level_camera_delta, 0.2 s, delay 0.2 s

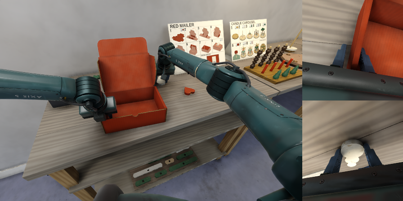R 56 391 644, -6 94 35, -99 0 -16, 52. L -185 383 357, -11 90 41, 97 0 26, 30. Base. Camera 407, 0 64 77, 100 0 0

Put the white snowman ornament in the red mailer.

R500494500500500500494 L500500500 B500500500
